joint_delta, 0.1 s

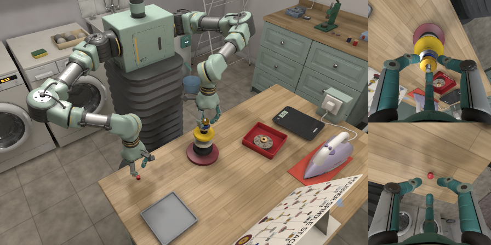R joints 86 57 -106 113 -125 87 -49, 435 -302 75, 0 0 -100, -16 -99 0, 37, tips 0 -27 147, 23 13 147, -23 13 147. L joints 106 12 -109 92 -100 89 -141, 494 9 207, -1 0 -100, -99 16 1, 39, tips 0 27 146, 26 -15 146, -21 -13 146. Torso joints 475. Base. Camera 1085 -547 941, -59 44 -68, 60 80 0

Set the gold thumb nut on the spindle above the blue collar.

R501501500501500500500501t500500500i500500500m500500500 L489501518501481517845512t500505500i504498500m493497500 B500500500
